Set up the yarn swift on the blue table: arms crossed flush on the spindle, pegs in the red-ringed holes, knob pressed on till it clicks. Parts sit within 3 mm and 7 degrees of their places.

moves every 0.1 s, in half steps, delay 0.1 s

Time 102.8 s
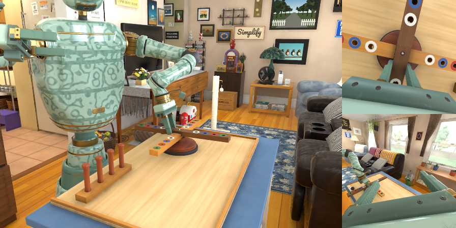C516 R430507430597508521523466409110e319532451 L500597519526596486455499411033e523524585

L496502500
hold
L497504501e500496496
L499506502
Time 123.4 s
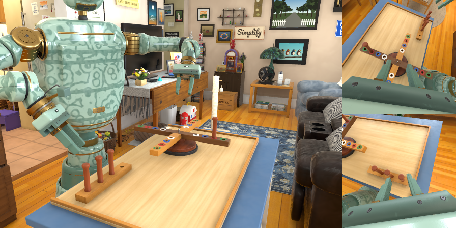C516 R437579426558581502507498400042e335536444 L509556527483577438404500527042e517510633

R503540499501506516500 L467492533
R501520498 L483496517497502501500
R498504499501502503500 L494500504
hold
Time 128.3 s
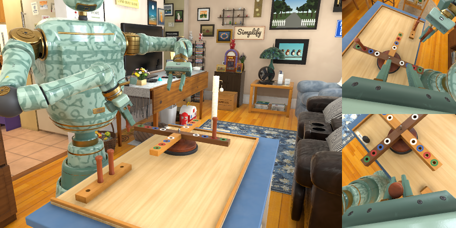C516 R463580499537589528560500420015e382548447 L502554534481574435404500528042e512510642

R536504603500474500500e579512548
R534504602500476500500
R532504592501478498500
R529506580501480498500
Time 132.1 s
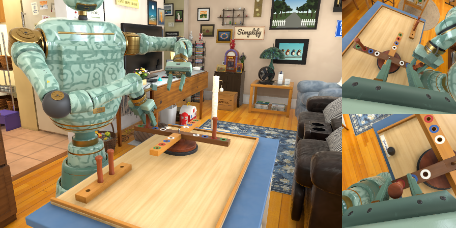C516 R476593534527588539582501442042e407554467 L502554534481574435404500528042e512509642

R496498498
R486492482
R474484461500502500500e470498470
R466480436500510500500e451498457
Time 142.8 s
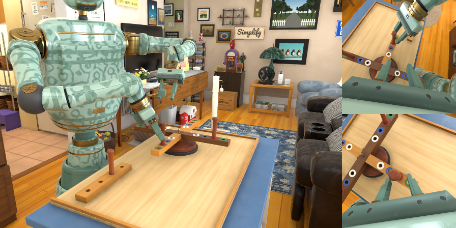C516 R488587480547587514529500404042e393546451 L492561516480577440405499530042e523512619

R413458468503502493500 L449532416506500496500
R411456467503502493500 L447532415508500497500
R411456467503500493500 L446532417508502497500e488514380
R411458467503500493500 L448532418505502498500e478512386
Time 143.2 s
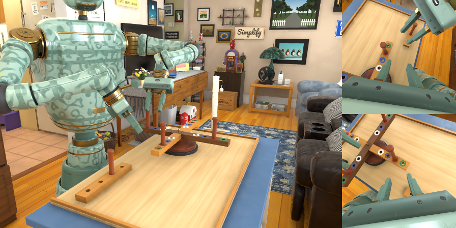C516 R469577473552584515528500404042e372544443 L480569498481581444405499531042e525517592

R411458467503500493500 L449532416505502498500
R411456467503500493500 L449534416506502496500
R410456467503502493500 L449532416506502496500
R411458467503502493500 L448532418505502498500
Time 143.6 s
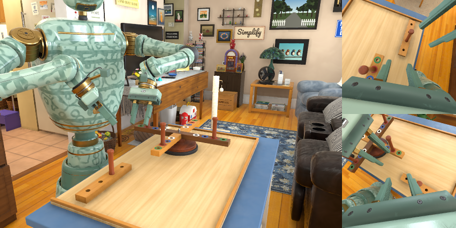C516 R450568465557580517528500404042e349538441 L468577479481584449406499533042e518520567

R413458468502500492500 L450532419505502498500
R421460470502500492500 L455528426505502498500
R430464474503502495500 L460524435505502498500
R447472482502502496500 L468520450
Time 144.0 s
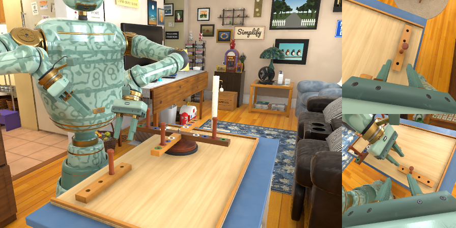C516 R431559458562576517527500404042e325524445 L457584461482587454406499535042e505523547

R463480485502500496500 L479514464501500498500
R481490493 L491508482501500498500
R495496497 L498502495
hold
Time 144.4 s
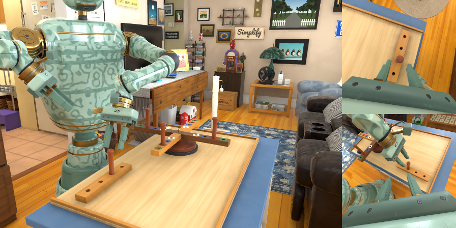C516 R422554455564575518526500403042e315512450 L452587453482588456407499536042e497525539

hold
L495516491
L492536483
L490544478
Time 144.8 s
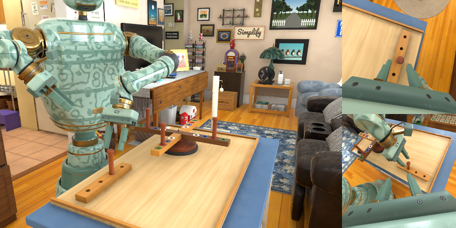C516 R422554455564575518526500404042e315512450 L452589452483588456407499536042e495526539

L492544479
L494542484
L496540489
L497534492
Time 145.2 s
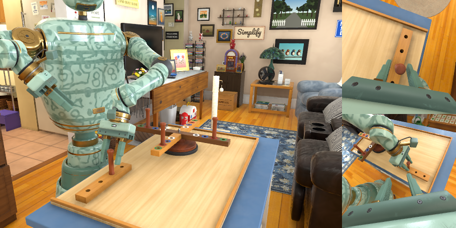C516 R422554455564575518526500404042e315512450 L450599448482588456407499536042e489532536

L497528496
L498516499
hold
hold
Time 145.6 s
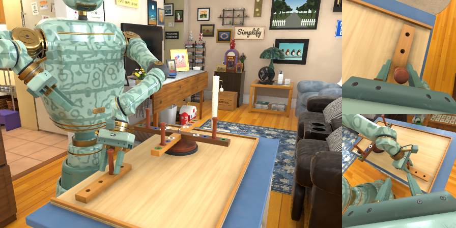C516 R422554455564575518526500404042e315512450 L450605446482588456407499536042e485536535

L500498500500500500460
L500498500500500500460
L500500500500500500463
hold
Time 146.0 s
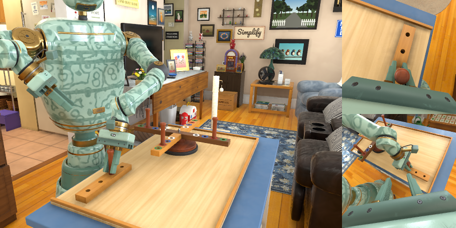C516 R422554455564575518526500404042e315512450 L450605446482588456407499536015e485536535

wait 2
L499496502
L499476502
L502456501
L502446505500498500500
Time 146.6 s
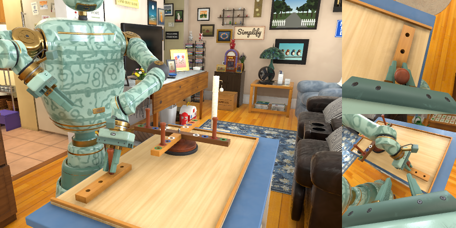C516 R422554455564575518526500404042e315513450 L450603446482588456407499535015e486535535

L506442511
L518436524499496502500
L527428537499494502500
L536422550502490501500
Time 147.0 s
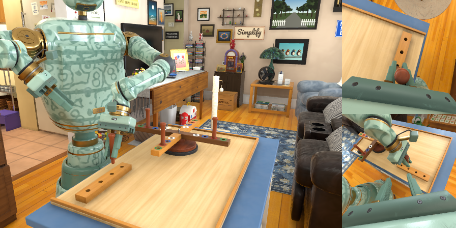C516 R422554454564575518526500404042e315512450 L452590449483588455406499534015e493527537

L543424560502490501500
L552436568502488501500
L558456578502486501500
L564480585502484501500
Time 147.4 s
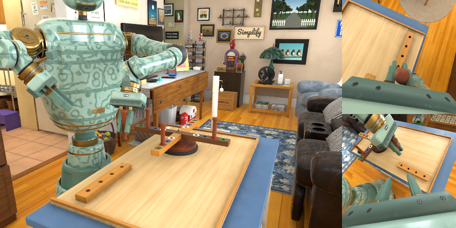C516 R422554455564575518526500404042e315512450 L461575462487588454403499526015e507517548

L565500588502484501500
L565510588500484500500
L567514589501484498500
L566514590503484499500
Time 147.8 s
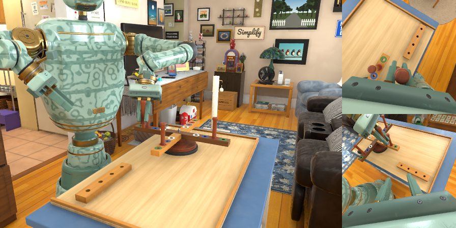C516 R422554455564575518526500404042e315512450 L475573480492587452401499514015e519515567

L566514590502484501500e526496600
L567516589502482501500
L567514589502482501500
L566514590502484501500
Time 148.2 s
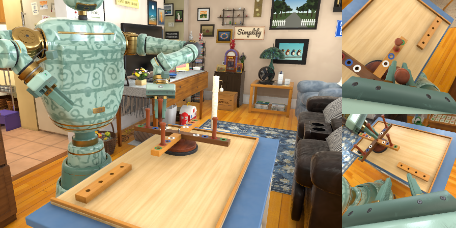C516 R422554455564575518526500404042e315512450 L490575500498588452400499501015e525515589

L566514590500484500500
L566514590500484500500
L567512589502484501500
L567512589503484499500
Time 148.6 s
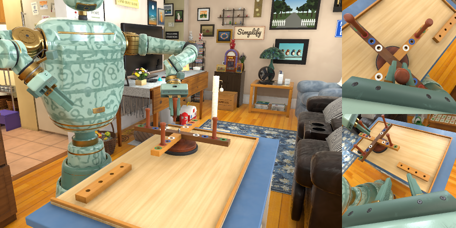C516 R422554455564575518526500404042e315512450 L505578520504588452401498489015e524515613

L563512587501484498500
L558512583500484500500
L552512573500486500500
L538518551500490500500
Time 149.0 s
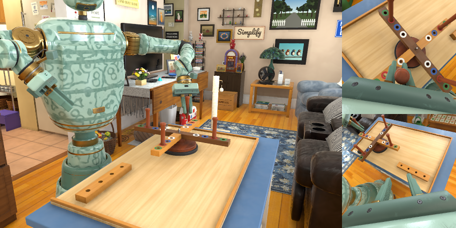C516 R422554455564575518526500404042e315512450 L519581538510588453403498477015e517514634

L522524528
L510516511502498501500
hold
hold
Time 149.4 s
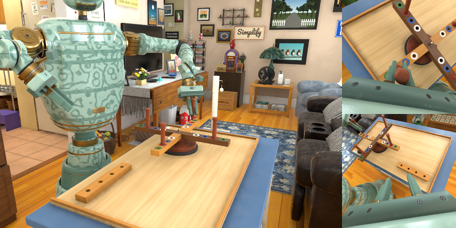C516 R422554455564575518526500404042e315512450 L525585546512588454404498472015e513513640

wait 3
L498500499
hold
hold
L500498500
hold
L498500499
L496506498501500498500
L496508500
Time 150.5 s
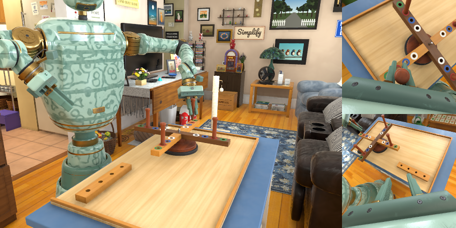C516 R422554455564575518526500404042e315512450 L524585546512588454404498472015e513513639

L497508501
L499508502
L500506500
L500506500
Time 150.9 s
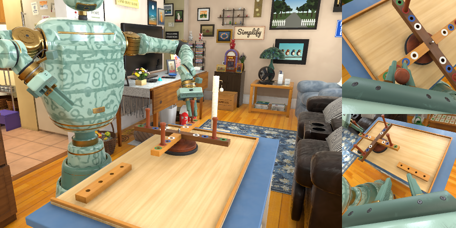C516 R422554455564575518526500404042e315512450 L524587546512588455404499472015e514514639

L500506500
hold
L499502502
L499502502
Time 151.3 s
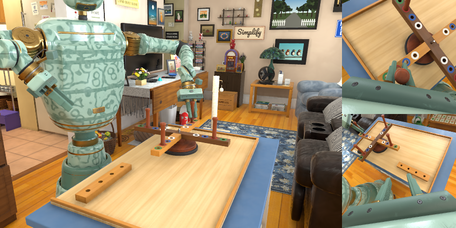C516 R422554455564575518526500404042e315512450 L524588546512588455404499472015e514514638

L500504500
hold
hold
hold
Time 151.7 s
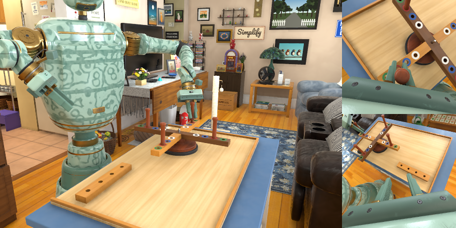C516 R422554455564575518526500404042e315512450 L524589546512588455404499472015e514515638

L499502502
L499506502
L500508500
L500510500
L500510500
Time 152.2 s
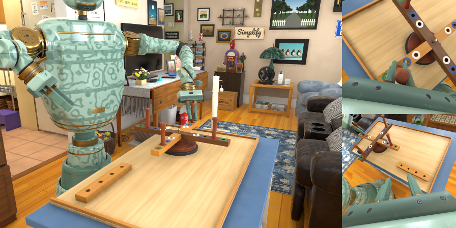C516 R422554455564575518526500404042e315512450 L524590546512588455404499472015e514515638

L500508500
hold
hold
hold
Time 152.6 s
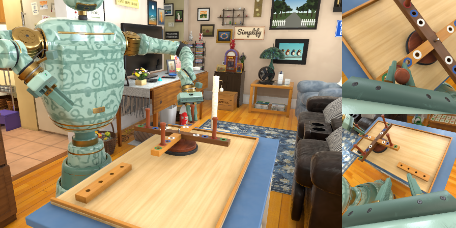C516 R422554455564575518526500404042e315512450 L524592546512588455404499472015e514516637

L500500500500500500527
hold
hold
L499498502
L499484502
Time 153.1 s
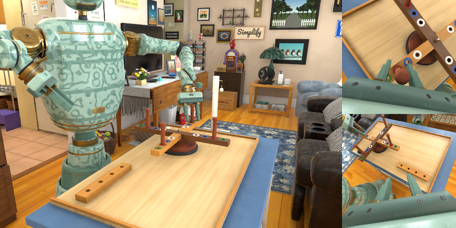C516 R422554455564575518526500404042e315512450 L524592546512588455404499472042e515516637

L500458500
L498430499
L497410501
L497400501
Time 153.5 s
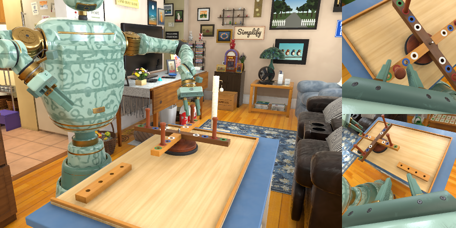C516 R422554455564575518526500404042e315512450 L524584546512588455404499472042e513513639

L497396501
L487410505497508501500
L471438511496522500500
L458484518495532502508
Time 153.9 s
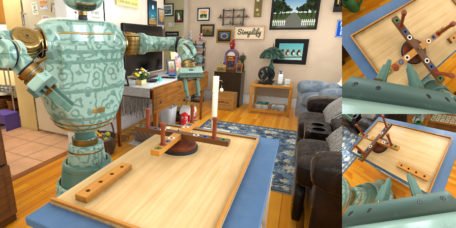C516 R422554455564575518526500404042e315512450 L523562546512588454403499474042e511509644

L455530521495534502500
L452562522493536501500
L451572524493536501500
L451572525493536501500
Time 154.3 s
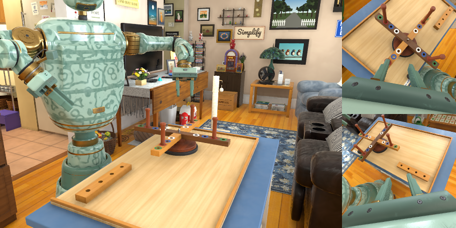C516 R422554455564575518526500404042e315512450 L513566550498586449400498500050e506509650

L451572525493536501500
L451572525493536501500
L451572525495536502500
L454568523495534502500
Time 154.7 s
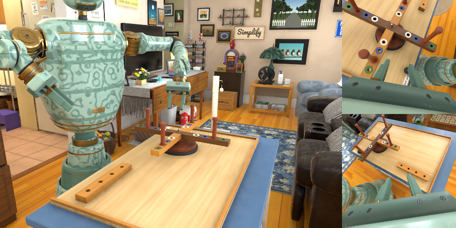C516 R422554455564575518526500404042e315512450 L502582556483583446404498527050e504510652

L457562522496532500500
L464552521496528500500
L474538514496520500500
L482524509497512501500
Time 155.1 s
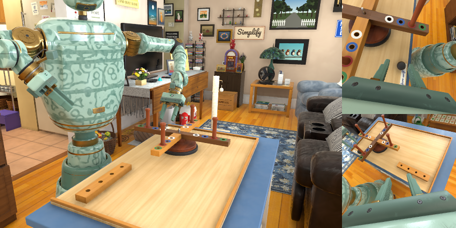C516 R422554455564575518526500404042e315512450 L493596560470580448413499549050e506513649

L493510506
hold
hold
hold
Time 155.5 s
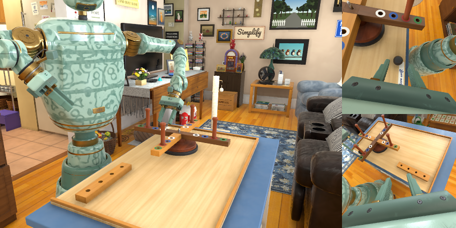C516 R422554455564575518526500404042e315512450 L491599562467579449416500554050e507514649

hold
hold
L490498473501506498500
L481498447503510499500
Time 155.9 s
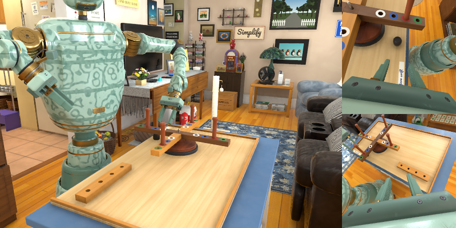C516 R422554455564575518526500404042e315512450 L491599562467579449416500553050e507514649

L475498431503510499500
L475498426504510497500
L480496440504510497500
L485496456501508498500
